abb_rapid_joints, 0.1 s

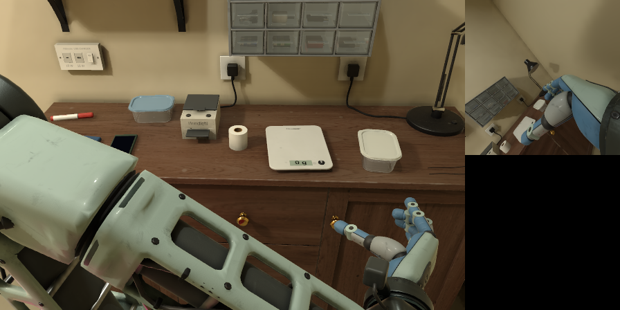R joints 44 -19 -18 139 83 85 -39, 542 -198 296, 42 90 -13, 91 -42 8, 78, tips 13 -10 103, 16 89 104, 3 71 103, -11 76 103, -23 82 89. Camera 164 -359 658, 53 62 -58, 75 -66 -2
MoveAbsJ [44.2,-18.8,-18.2,138.7,82.9,84.9,-38.7], vmax, fine, tool0;
g_MoveTo 77.6;
Set_thumb [12.6,-10.3,103.3];
Set_index [15.8,88.9,104.2];
Set_middle [3.1,70.8,103.0];
Set_ring [-10.7,75.7,103.0];
Set_little [-23.1,81.9,88.6];

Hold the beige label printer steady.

g_MoveTo 60.6;
Set_index [12.8,88.9,104.2];
Set_middle [5.1,35.8,66.0];
Set_ring [-8.7,32.7,59.0];
Set_little [-17.1,30.9,61.6];
